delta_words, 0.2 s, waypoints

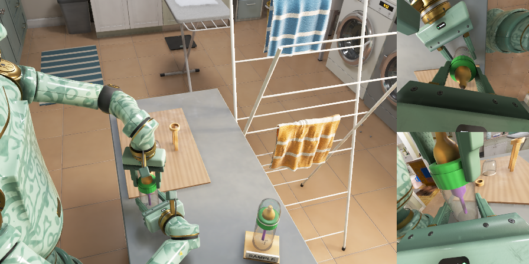R -142 852 691, -56 22 80, 82 0 57, 55. L -139 779 687, 0 100 0, -100 0 8, 55. Base. Camera 899, 1 65 76, 100 -1 0

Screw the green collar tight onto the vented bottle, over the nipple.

R down 1 ccw 1 close 8 L right 1 up 1 cw 1 close 9 B500500500
